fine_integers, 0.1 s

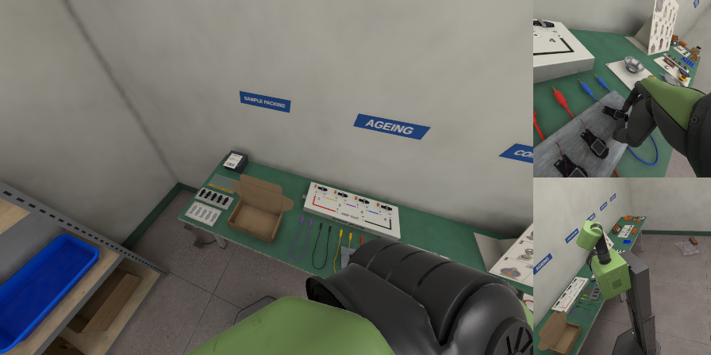R 50 -579 22, 15 -4 -99, -37 -93 -2, 7, tips 19 30 106, 18 62 108, 7 44 68, -10 41 60. Base. Camera 119 -33 857, 57 -28 -77, -44 -90 0
5037,-57906,2234,30646,-5847,2355,747,1865,3041,10631,1808,6174,10795,653,4402,6828,-981,4126,6018,0,0,0

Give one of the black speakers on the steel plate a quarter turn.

5046,-58026,2224,31052,-5015,2228,514,1848,3165,10521,1844,5967,10645,654,4359,6870,-980,4079,6054,1,0,4
